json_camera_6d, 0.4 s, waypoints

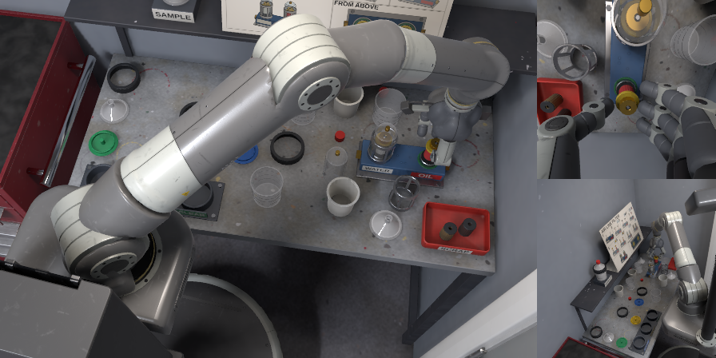R 360 -78 1234, 3 39 92, 12 -91 39, 33, tips 0 -30 176, 30 27 178, 0 27 178, -30 27 178. Base. Camera 1199, -1 -44 -90
{"arm": {"position": [0.360, -0.078, 1.234], "rotation": [-0.992, -0.103, 0.071, 0.122, -0.914, 0.386], "gripper": 0.033, "thumb": [0.000, -0.030, 0.176], "index": [0.030, 0.027, 0.178], "middle": [0.000, 0.027, 0.178], "ring": [-0.030, 0.027, 0.178]}, "base": [0.000, 0.000, 0.000]}

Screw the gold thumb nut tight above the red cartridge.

{"arm": {"position": [0.361, -0.078, 1.234], "rotation": [-0.759, 0.590, -0.275, -0.650, -0.701, 0.292], "gripper": 0.033, "thumb": [0.000, -0.030, 0.176], "index": [0.030, 0.027, 0.178], "middle": [0.000, 0.027, 0.178], "ring": [-0.030, 0.027, 0.178]}, "base": [0.000, 0.000, 0.000]}
